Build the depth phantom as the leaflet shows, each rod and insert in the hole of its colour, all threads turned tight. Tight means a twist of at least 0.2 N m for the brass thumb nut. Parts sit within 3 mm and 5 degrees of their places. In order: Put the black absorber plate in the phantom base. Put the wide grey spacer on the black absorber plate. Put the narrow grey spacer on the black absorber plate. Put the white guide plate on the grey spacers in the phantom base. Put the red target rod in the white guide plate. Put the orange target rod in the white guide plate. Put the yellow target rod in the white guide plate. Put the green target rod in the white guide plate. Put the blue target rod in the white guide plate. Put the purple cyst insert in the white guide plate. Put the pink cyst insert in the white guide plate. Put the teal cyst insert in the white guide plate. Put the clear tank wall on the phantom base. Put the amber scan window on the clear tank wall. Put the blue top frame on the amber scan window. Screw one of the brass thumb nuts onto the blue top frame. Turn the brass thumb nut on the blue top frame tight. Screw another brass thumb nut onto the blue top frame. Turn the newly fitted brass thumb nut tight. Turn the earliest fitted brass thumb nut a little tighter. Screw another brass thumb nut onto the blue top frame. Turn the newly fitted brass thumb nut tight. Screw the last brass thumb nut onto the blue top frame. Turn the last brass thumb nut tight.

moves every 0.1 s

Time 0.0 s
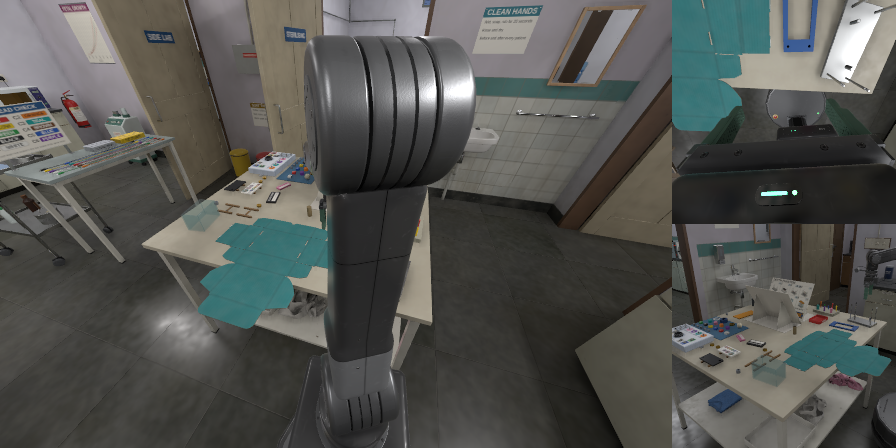C538 R505606379500600500599500483110e506511294 E509538

hold
E490500
E466500
E433500
E401500
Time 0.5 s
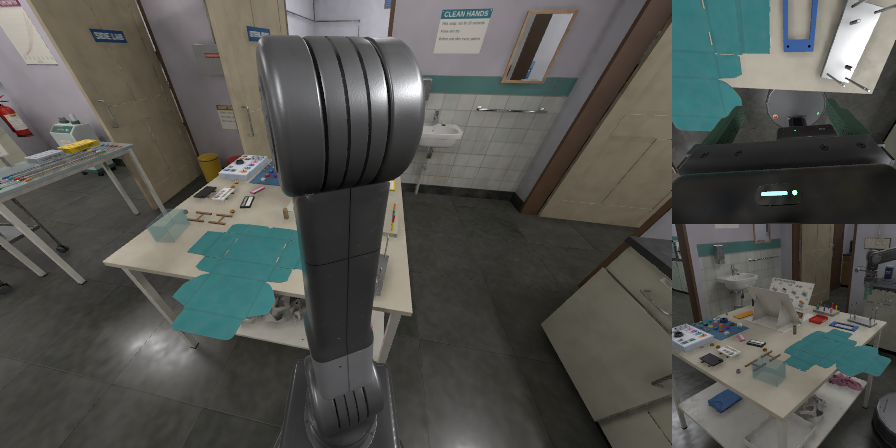C538 R488606379500600500600500495110e498511295 E503538

E380501
E375501
E388501
E417500
hold
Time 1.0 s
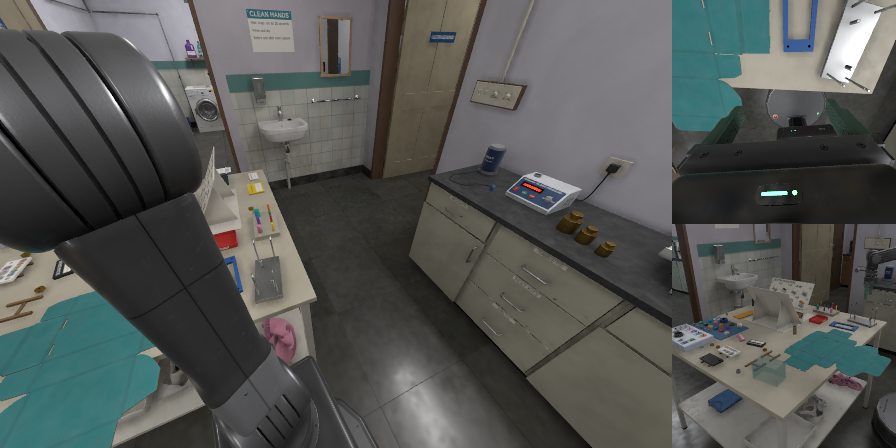C538 R401606344500600500584500555110e459511282 E467538

hold
hold
hold
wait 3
E504500
E522500
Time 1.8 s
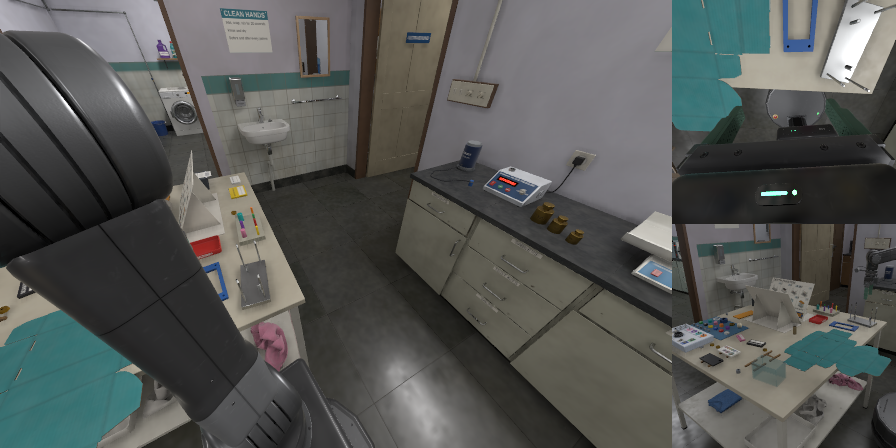C538 R397606340500600500582500558110e457511281 E464538

E551500
E585500
E616500
E638500
E650500
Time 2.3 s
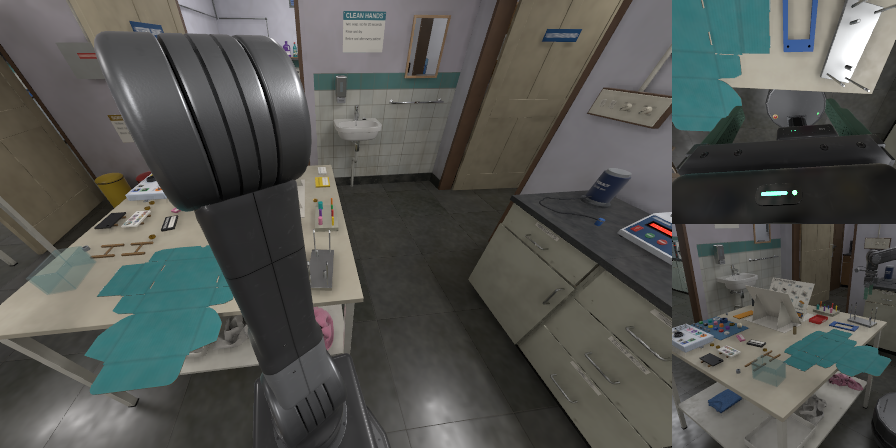C538 R455606373500600500599500517110e484511293 E490538

E649500
E637500
E615500
E583500
hold
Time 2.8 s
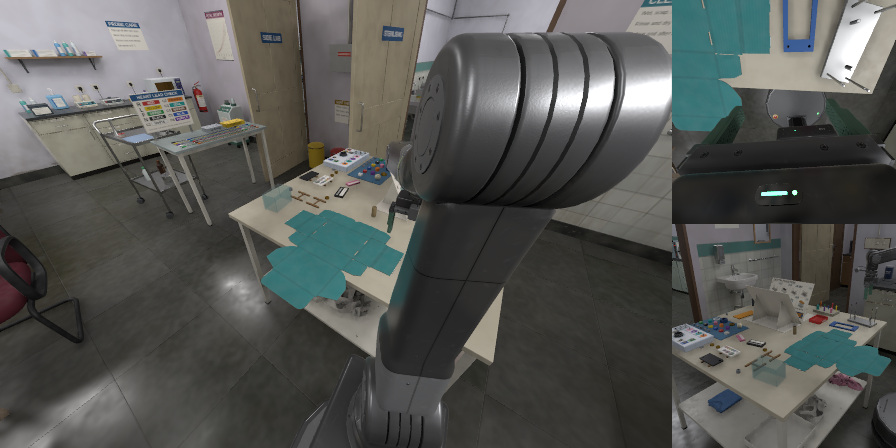C538 R558606367500600500587500450110e529511288 E530538

hold
hold
hold
hold
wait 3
B500504500
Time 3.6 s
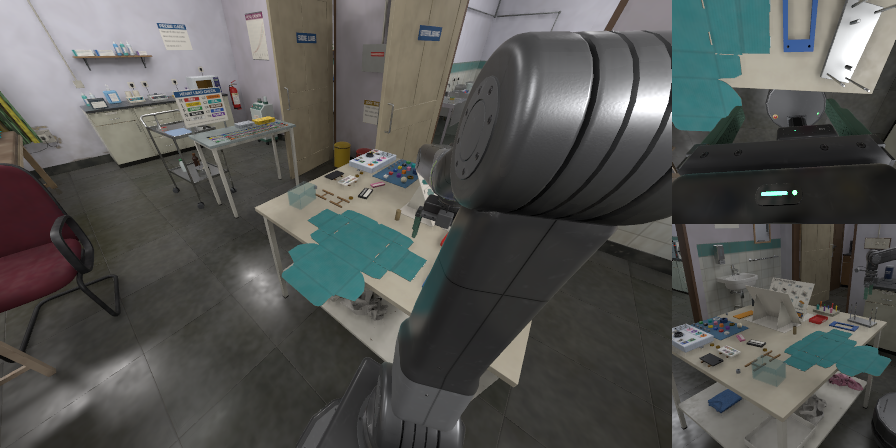C538 R568606362500600500583500444110e533511285 E534538

B500509499
R499500500 B500515498
B500520498
B500526498
B500531497
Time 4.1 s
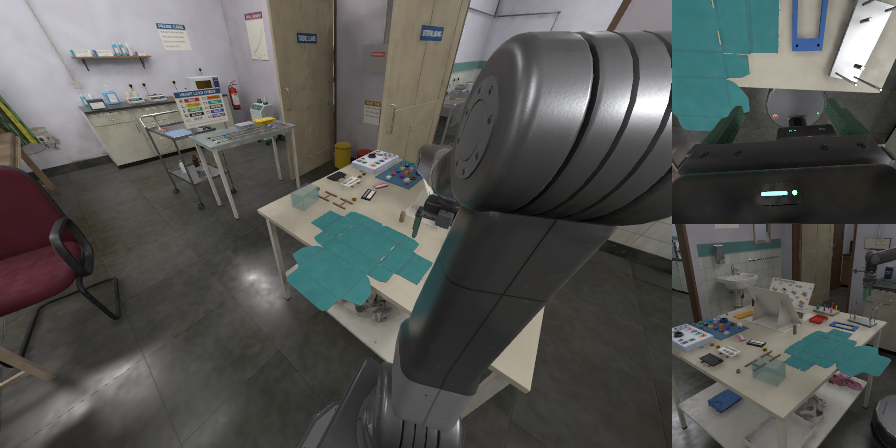C538 R568606362500600500583500444110e531511286 E534538

B499536496
B499541496
B500545496
B500550495
B500554495
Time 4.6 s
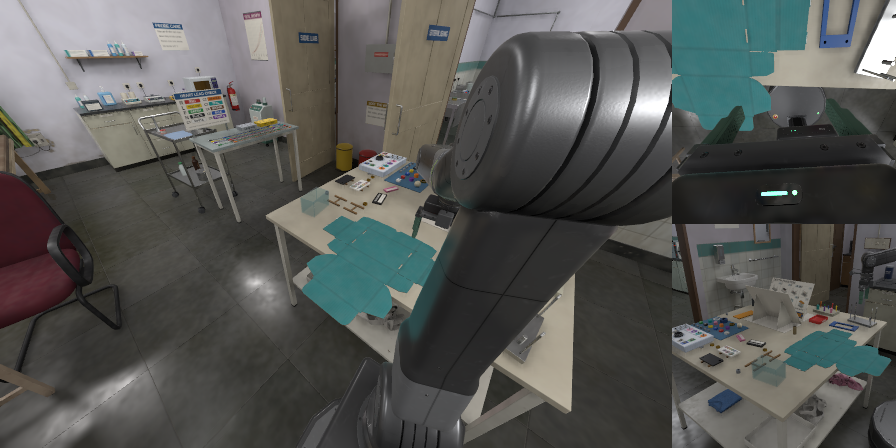C538 R568606362500600500583500444110e533511285 E534538

B499558494
B499561494
B500565494
B500568494
B500570493
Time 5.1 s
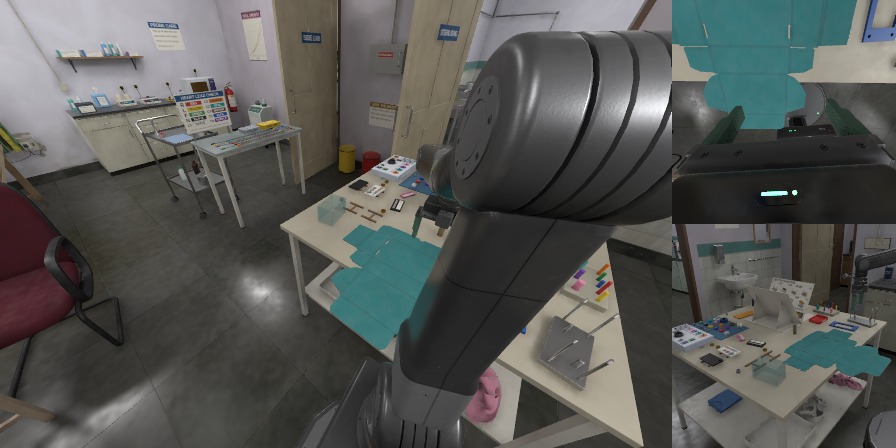C538 R568606362500600500583500444110e533511285 E534538

B500571493
B500573493
B499574492
B499575492
B500576493
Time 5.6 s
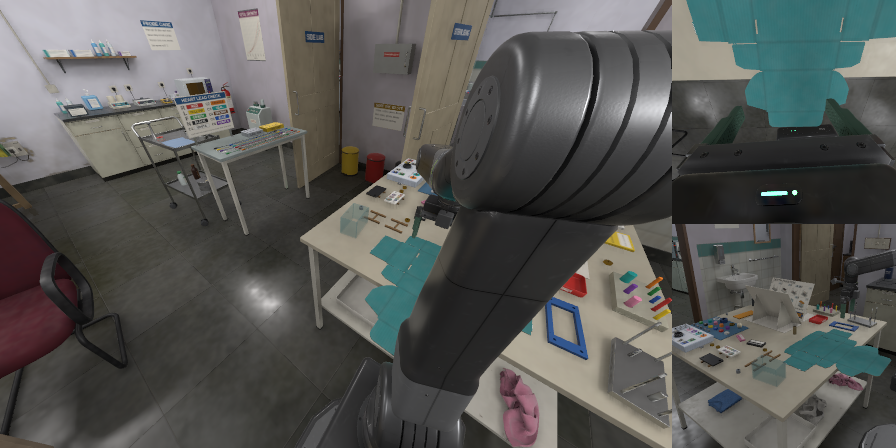C538 R568606362500600500583500444110e533511285 E534538

B500576493
B500575493
B500574493
B500573493
B499571493
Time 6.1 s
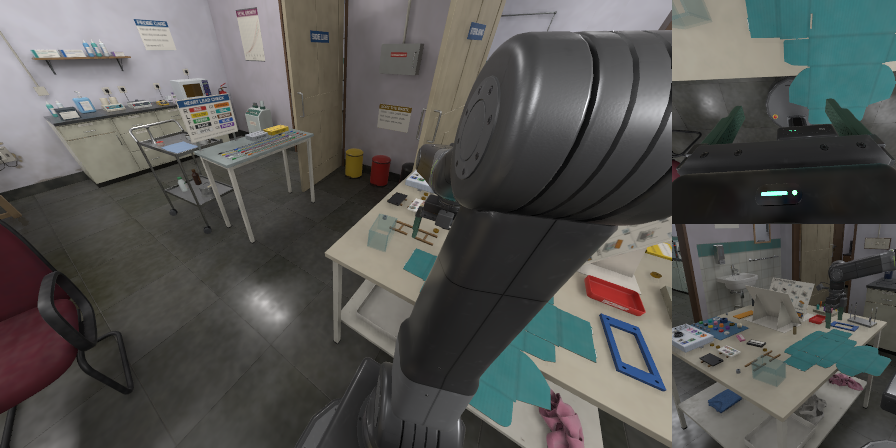C538 R568606362500600500583500444110e533511285 E534538

B499568493
B500566493
B500563494
B500560494
B500556494
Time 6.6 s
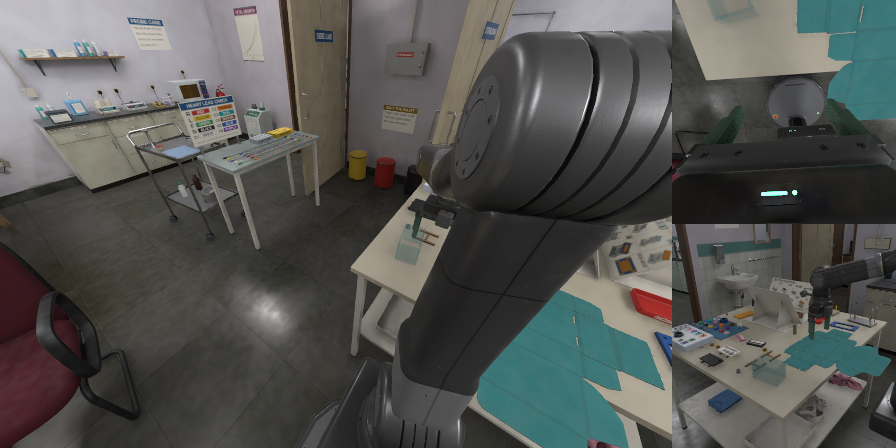C538 R568606362500600500583500444110e531511287 E534538

B500552495
B499548496
B499544496
B500539496
B500533497
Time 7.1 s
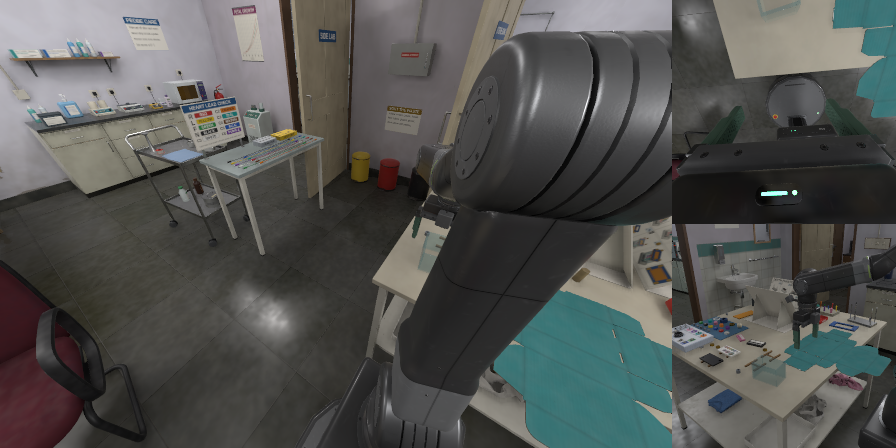C538 R568606362500600500583500444110e533511285 E534538

B500528497
B500523497
B500518498
B499512499
B499506500
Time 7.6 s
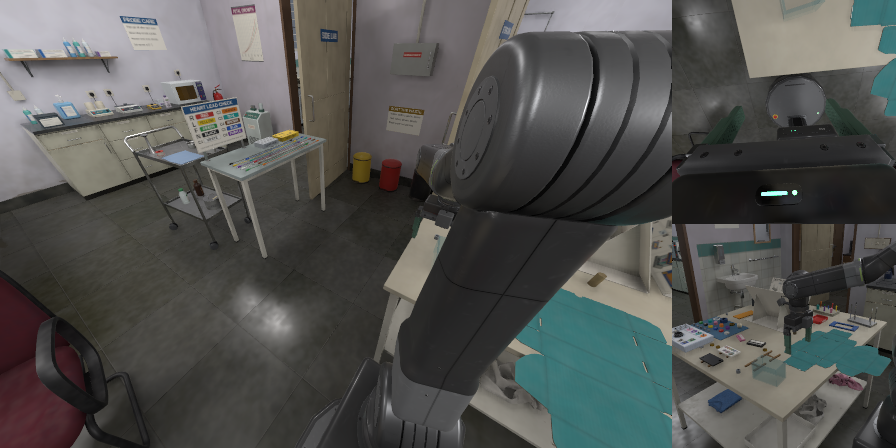C538 R568606362500600500583500444110e533511285 E534538

B500503498
B500506493
B499512486
B499519478
B499526470
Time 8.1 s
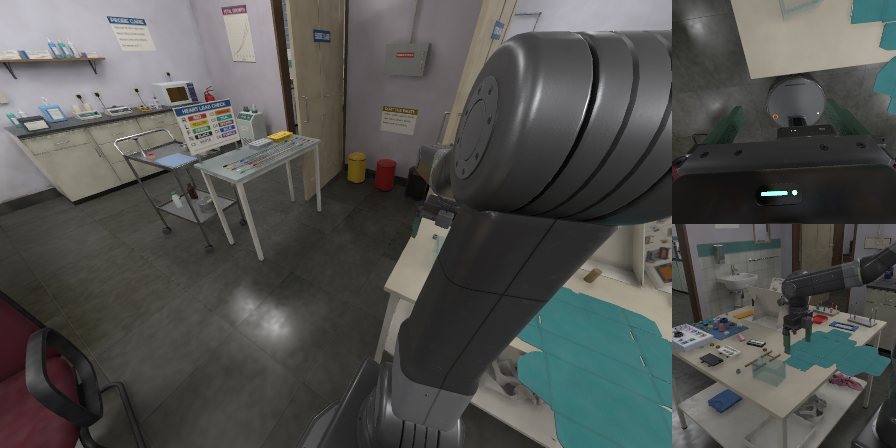C538 R568606362500600500583500444110e533511286 E534538

B498532463
B498538456
B498543450
B498548444
B498553438
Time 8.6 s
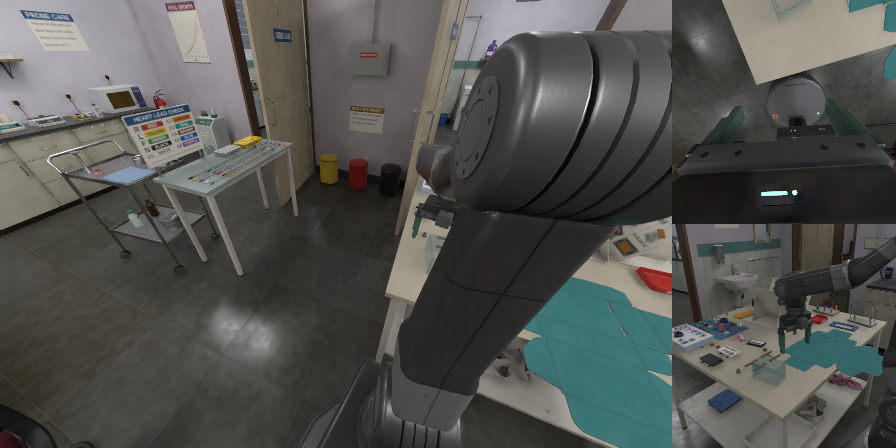C538 R568606362500600500583500444110e533511285 E534538

B498558433
B499562428
B499565424
B499568421
B499570419
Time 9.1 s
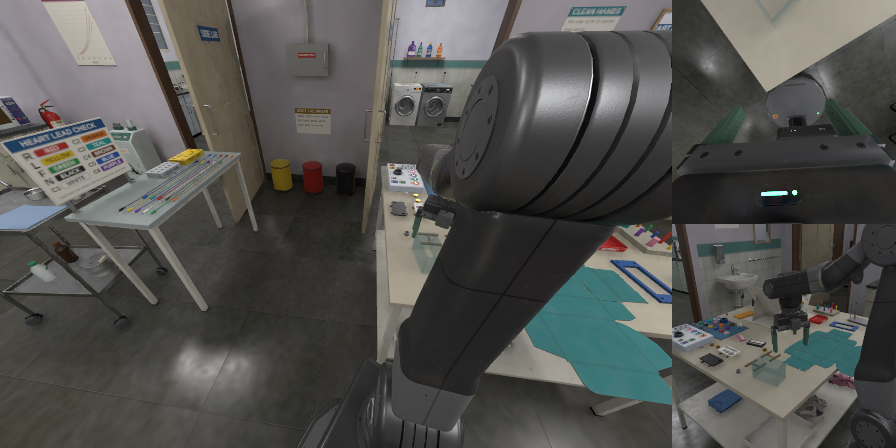C538 R568606362500600500583500444110e533511285 E534538

B499572417
B499572415
B500573414
B500573415
B499572416
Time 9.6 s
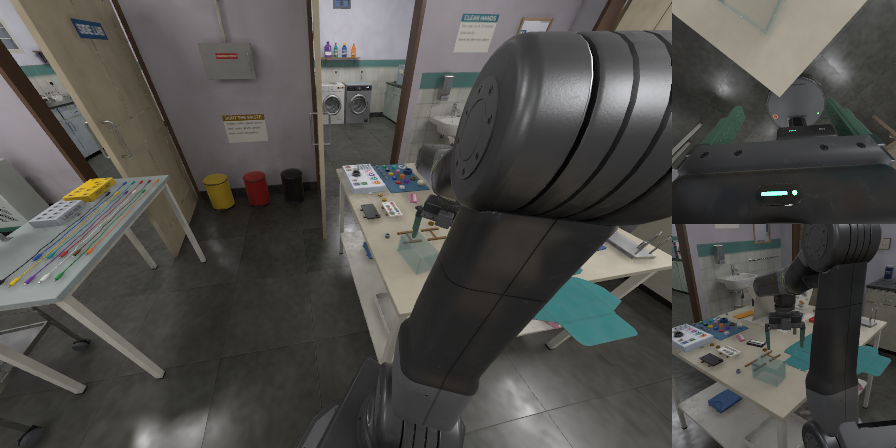C538 R568606362500600500583500444110e533511285 E534538

B499571418
B499569420
B499566423
B499563426
B499559430
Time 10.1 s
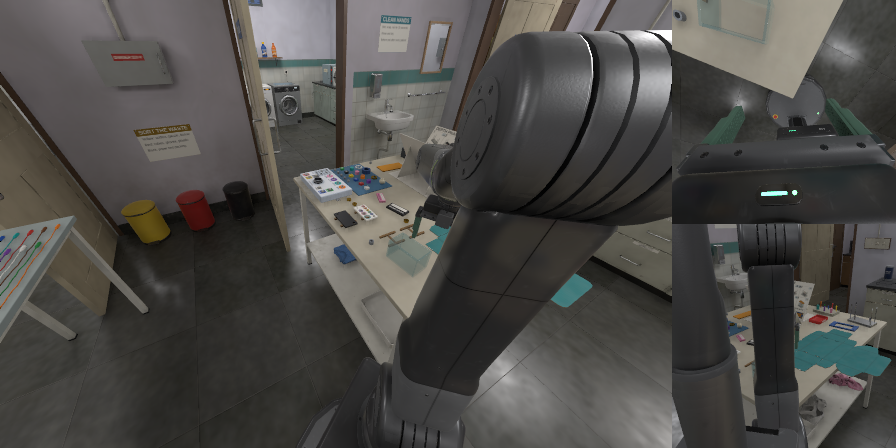C538 R568606362500600500583500444110e533511285 E534538

B498555435
B498550441
B498546447
B498540454
B498534460
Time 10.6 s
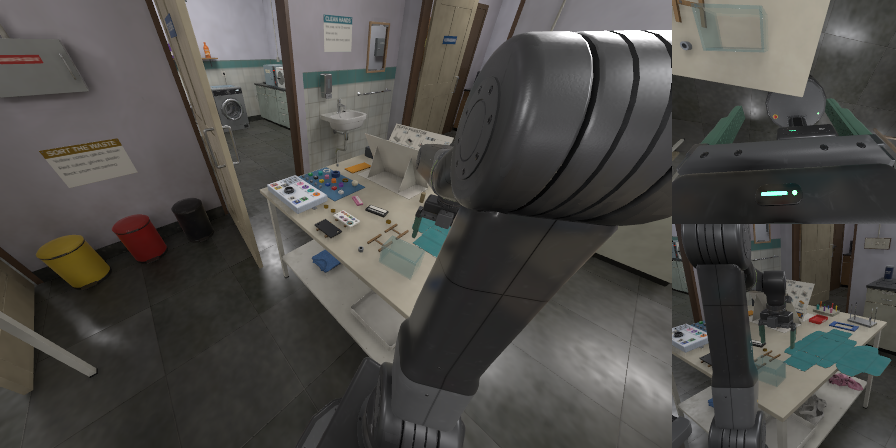C538 R568606362500600500583500444110e533511285 E534538

B498528467
B499522474
B499516482
B499509490
hold
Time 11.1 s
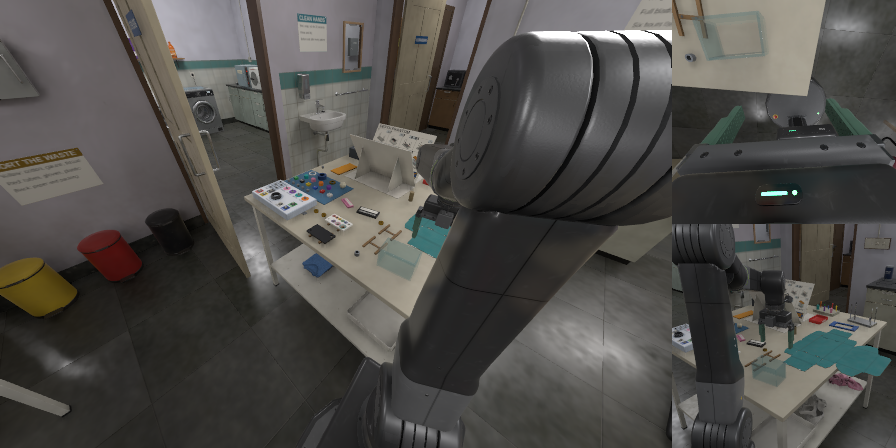C538 R568606362500600500583500444110e533511285 E534538

hold
hold
hold
R493503506500497500470
R485506514500493500500
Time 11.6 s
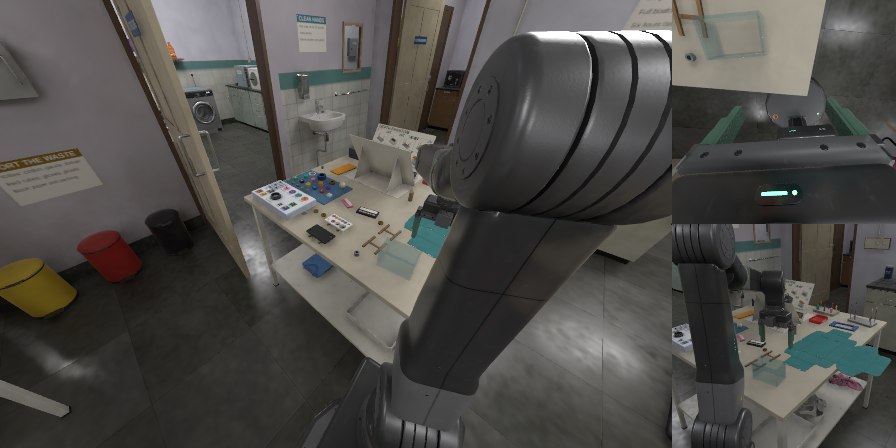C538 R567607363500600500583500445110e533511286 E534538

R473511525500488500500
R465514533500484500500
R461516537500482500500
R460516538501481500500
R459516538501481501500
